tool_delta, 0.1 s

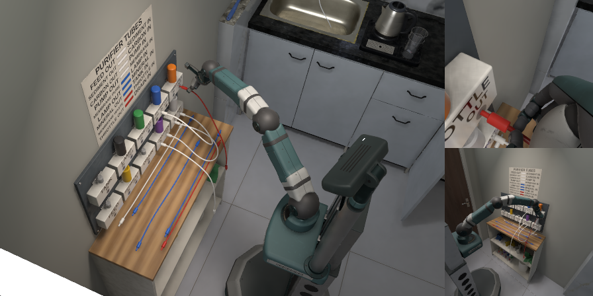R -65 1437 1380, -55 81 -19, 29 40 87, 0, tips 18 38 107, 19 53 108, 6 45 62. Base. Camera 2517, 5 80 60, 100 -6 0

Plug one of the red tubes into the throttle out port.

R505501501500500500501t501511494i502490494m500500499 B500500500
